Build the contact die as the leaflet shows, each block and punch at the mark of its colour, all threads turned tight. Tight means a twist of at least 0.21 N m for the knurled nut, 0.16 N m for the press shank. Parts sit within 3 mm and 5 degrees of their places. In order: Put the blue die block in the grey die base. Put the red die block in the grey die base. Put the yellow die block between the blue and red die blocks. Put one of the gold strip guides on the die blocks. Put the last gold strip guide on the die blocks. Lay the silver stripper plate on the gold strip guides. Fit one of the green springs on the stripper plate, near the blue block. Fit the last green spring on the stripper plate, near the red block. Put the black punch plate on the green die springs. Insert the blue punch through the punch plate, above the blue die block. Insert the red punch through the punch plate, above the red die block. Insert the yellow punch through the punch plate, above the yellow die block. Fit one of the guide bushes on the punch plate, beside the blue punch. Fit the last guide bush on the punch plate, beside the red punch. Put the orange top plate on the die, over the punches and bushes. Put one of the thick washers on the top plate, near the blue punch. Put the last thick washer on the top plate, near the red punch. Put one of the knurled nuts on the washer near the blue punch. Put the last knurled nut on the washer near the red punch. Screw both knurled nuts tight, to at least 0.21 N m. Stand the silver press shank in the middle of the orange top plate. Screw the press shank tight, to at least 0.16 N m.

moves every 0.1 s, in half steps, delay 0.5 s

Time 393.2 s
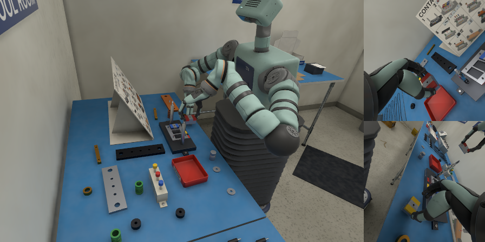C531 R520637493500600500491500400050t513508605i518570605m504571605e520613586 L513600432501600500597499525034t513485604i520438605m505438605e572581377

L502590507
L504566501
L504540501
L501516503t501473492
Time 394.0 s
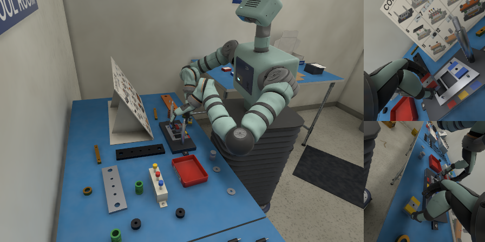C531 R520637493500600500491500400050t513508605i518570605m504571605e520613586 L507629455500600500594500533034t513485604i520438605m505438605e554599394

R506498502 L503498499501500503500
R506506500 L503502499
R508514501 L503508499501500503500
R506524500 L502514501
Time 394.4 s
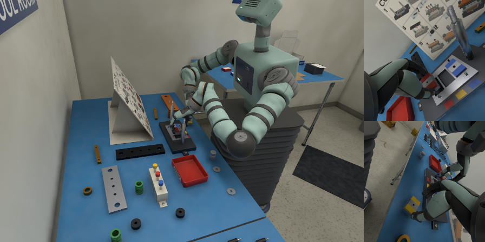C531 R520637493500600500491500400050t513508605i518570605m504571605e520613586 L507631455500600500595500533034t512485604i520438605m505438605e556602394

R504530501 L502516501
R502522501 L502512501
R502510501 L502506501
R502502501
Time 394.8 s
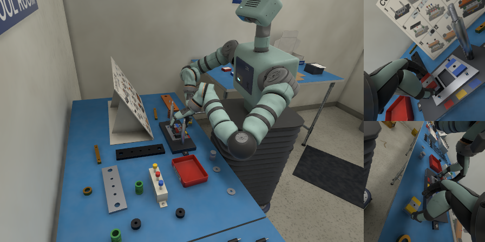C531 R520638493500600500491500400050t513508605i518570605m504571605e520613586 L507632455499600501595501533034t512485604i520438605m505438605e557602394

hold
hold
Rt500502500i500497501m500497500 L502498501t502479495i499510498m500511497
Rt500504500i500494501m500495500 Lt500493499i500504499m500504499
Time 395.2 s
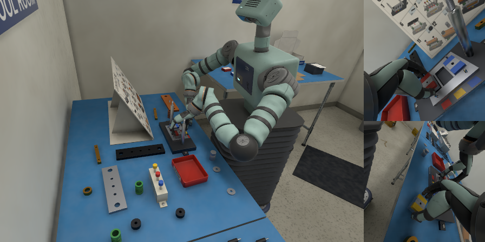C531 R521643493500600500491500400050t513508605i518570605m504571605e523617587 L507636455498600501594501533034t512485604i520438605m505438605e559605394

Rm500495500 Lt500501500i500499500m500499500
Rt500504500i500495500m500495500 Lt500501500i500499500m500498500
Rt500504500i500494500m500495500 Lt500502500i500498500m500498500
Rt500504500i500499500m500495500 Lt500503500i500498500m500497500
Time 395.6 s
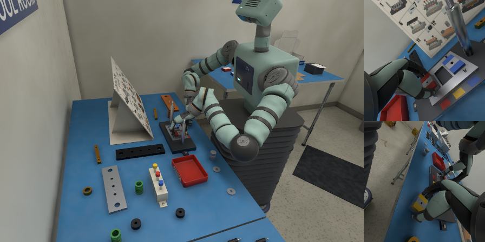C531 R521644493500600500491500400050t513508605i518570605m504571605e524617587 L507637455498600501594501533034t512485604i520438605m505438605e559605394

Rt500501500m500500499 Lt500507500i500494500m500493500
Rt500510498i500493498m500498499 Lt500508500m500492500
Rt501520495i500485496m500494498 Li500497500m500491501
Rt502527492i499481495m500490498 Lt500508500m500491501
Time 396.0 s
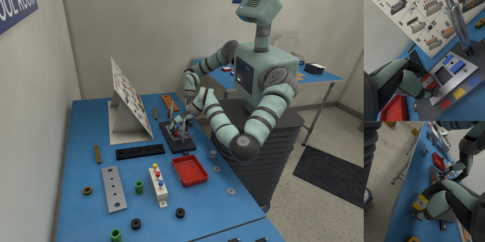C531 R521644493500600500491500400040t513513605i518564606m504565605e524617587 L507637455498600501594501533037t512486604i520436605m505437605e559605394

Lt500509500m500491501
Rt502527492i499481495m500490497 Lm500491501
L501498503t500511500i500499500m500491501
L503486503t500512500m500499500
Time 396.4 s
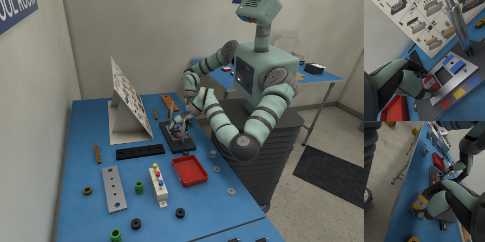C531 R521644493500600500491500400036t513514605i518563605m504564605e524617587 L507636455498600501594501533041t512487604i520431605m505434604e559605394

L506468502t501512500m500503500
L504440501t500503500m500504500
L502416501t500496500m500503500
L500402500t500494500m500502500
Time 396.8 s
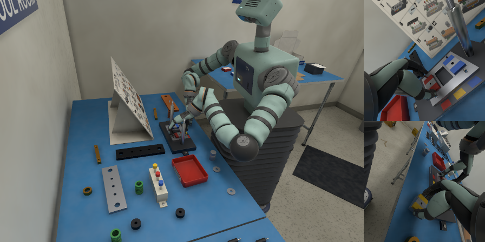C531 R521644493500600500491500400034t513515604i517562605m503562605e524617587 L506636455498600501594501533047t512488604i520431605m505426605e559605394

L502400501
L502416501
L502440501e485452501
L502466501e490478503
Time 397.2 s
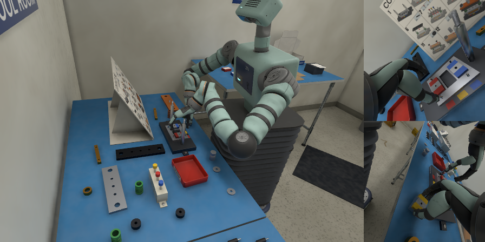C531 R521644493500600500491500400034t513515604i517562605m503562605e524617587 L507627455498600501595501533056t513498604i520430605m505428605e556601394

L502486501e497494503
hold
hold
hold
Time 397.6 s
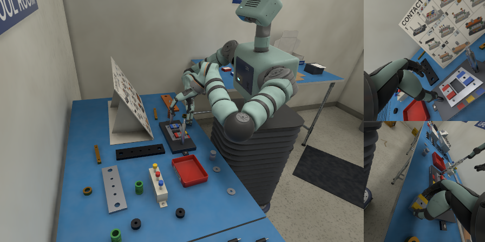C531 R521644493500600500491500400034t513515604i517562605m503562605e524617587 L507609455498600501594502533051t513493604i520430605m505429605e550584392

hold
hold
hold
hold
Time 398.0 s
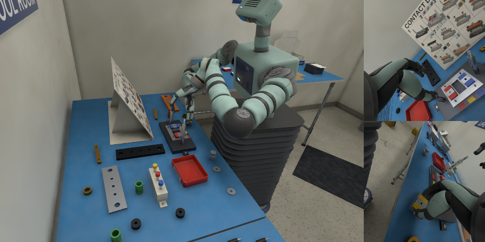C531 R521644493500600500491500400034t513515604i517562605m503562605e524617587 L507606455498600501594501533050t513493604i520430605m505429605e549580392

L502498501
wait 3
Li500499500
Lt500504501i500494501m500497500
Lt500510501i499487501m499491501
Lt500515499i498485499m499485500
Lt500514498i498488497m498485499
Lm499490499
Lt500504499
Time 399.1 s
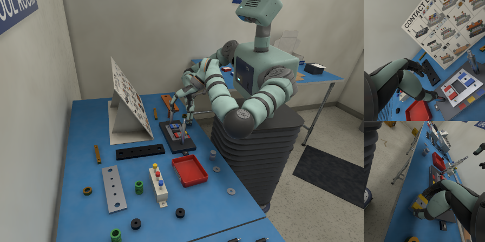C531 R521644493500600500491500400034t513515604i517562605m503562605e524617587 L507606455498600501594501533050t513493604i520430605m505429605e549581392

Lm500498500
hold
hold
hold
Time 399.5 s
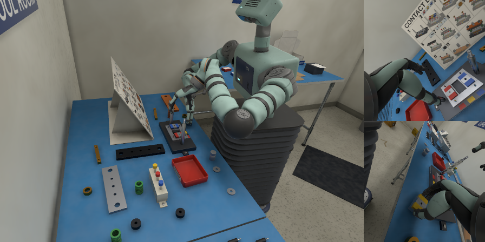C531 R521644493500600500491500400034t513515604i517562605m503562605e524617587 L507606455498600501594501533078t513506604i518415606m504416606e549581392

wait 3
R501482498 L491498490500498500500t500492501i500502500m500504500
R499466496499506502500 L474498478500496500500t500486501i500508500m500510500
R493446483500520500500 L448496461500492500500t500485501i500509500m500512500
R485430470500534500500 L424496443498490499500t500487500i500507499m500512500e507540504
R475436456500550500500 L408498429498490499500t500487500i500508499m500512500
R470456445500562500500 L400500422500488500500t500486500i500510500m500512500
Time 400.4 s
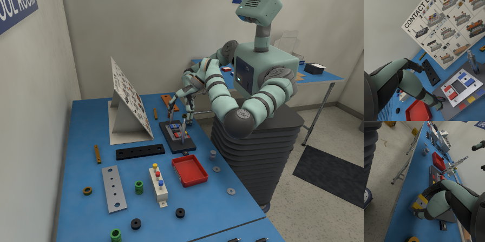C531 R521644493500600500491500400034t513515604i517562605m503562605e524617587 L507606455498600501594501533080t513510603i518414605m504411605e549581392

R469476441498566499500e481492413 L398510421499488502500t500488500i500511500m500512500
R470490439497568501500e493500409 L401526424497488501500t500496500i500512500m500512500
R469496441499568502500 L414552435497488501500t500497500i500505500m500505500
R469496443499566502500 L433572450499492504500t500498500i500506500m500505500
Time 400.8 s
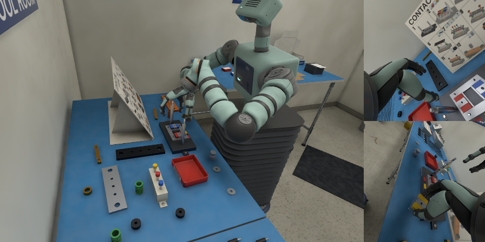C531 R519634490500600500477500403034t513515604i517562605m503562605e518612582 L495606446499600501593500538059t513495605i518424606m504423605e550586392

R473496449499560502500 L462568470499496504500t500494499i500504499m500502499
R479496457499550502500e505482430 L484552486t500499500i500503500m500502500
R487504475499532502500e499478460 L496528499t500495499i500505499m500502500
R495510490500516500500e495484484 L501508504t501487497i500509498m500505499
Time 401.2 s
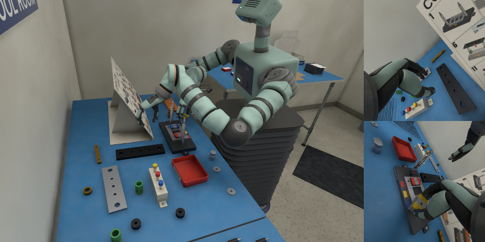C531 R511629477501600500434500425034t513515604i517562605m503562605e513609563 L473609429501600501589498546032t513481605i518437606m504438605e548592396

R498508499e497494497 Lt500501500i500499500m499500500
R499502502e499500502 Lm500499500
R501498503e499500502
hold
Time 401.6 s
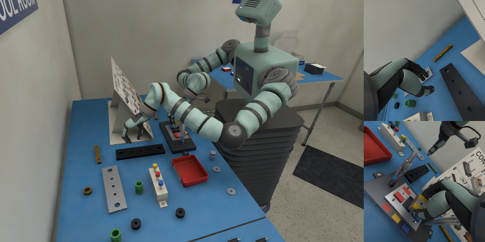C531 R505629465500600500408500461034t513515604i517562605m503562605e513606545 L463624421501600501587499549023t513478604i518442605m504442605e548598399

hold
hold
hold
hold
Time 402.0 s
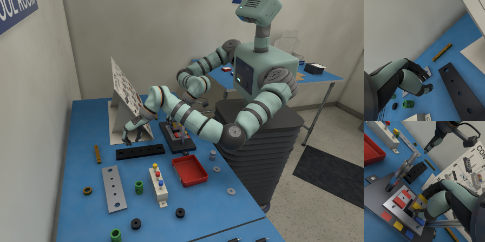C531 R504631463500600500405500467034t513515604i517562605m503562605e513604543 L462625421500600500587500549019t513475604i518444605m503443605e548598399

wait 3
R504498501502500501500
R504502501505500497500
R504506501508500496500
R502510501510500495500
R502512501510500497500
R501512503
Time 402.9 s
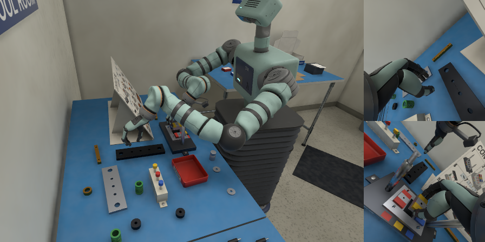C531 R504631463500600500406500467034t513515604i517562605m503562605e513604543 L462626421500600500587500549023t513479604i518442605m504443605e548598399

R503508503503500499500
R501502503
R501498498
R501496496497500501500
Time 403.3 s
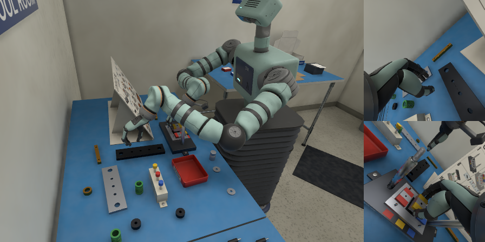C531 R504634463503600506406505467034t513515604i517562605m503562605e514604541 L462626421500600500587500549023t513479604i518442605m504443605e548598399

R502496501493500502500
R503498505490500503500
R504502508488500504500
R504506508488500504500
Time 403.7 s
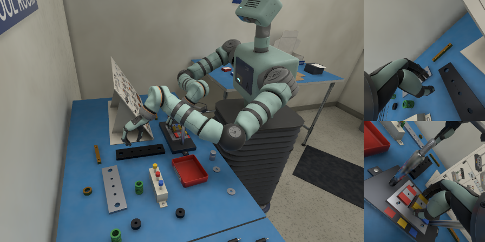C531 R504636463504600509406507468034t513515604i517562605m503562605e514604540 L462626421500600500587500549023t513479604i518442605m504443605e548598399

R504506506493500502500
R503504503t501521495i500486497m501493499
Rt500507499i500495499m500498499
Rt500499500i500501500m500501500
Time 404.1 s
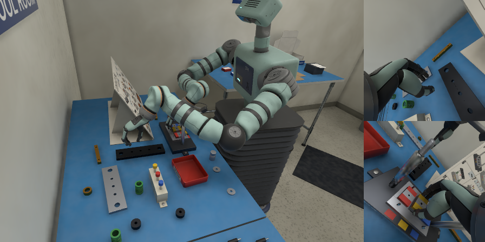C531 R504637463502600505406504467034t513515604i517562605m503562605e514605541 L462626421500600500587500549023t513479604i518442605m504443605e548598399

Rt500499500
Rt500498500i500501500m500501500
Rt500498500i500502500m500502500
Rt500494500i500505500m500506500
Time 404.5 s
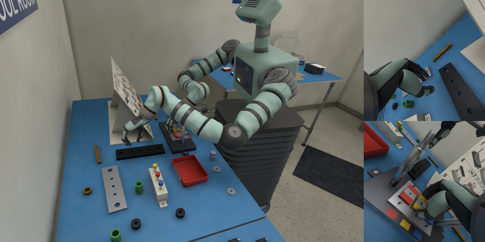C531 R504639463501600500406501467034t513515604i518562605m503562605e515608544 L462626421500600501587500549023t513479604i518442605m504443605e548598399

Rt500496500i500506500
Rt500498500i500503500m500503500
Ri500501500
hold
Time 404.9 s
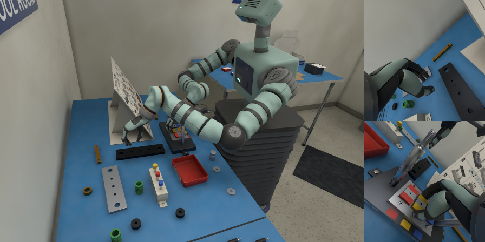C531 R504639463501600500405501467039t513512605i518564605m503565605e515608544 L462626421500600500587500549023t513479604i518442605m504443605e548598399

hold
R501484503
R501466503t500503500i500497500m500497500
R500440506t500509500i500492500m500492500
R497416514t500502500i500497500m500497500
R486400535t501508499i500495499m500498499e471450516
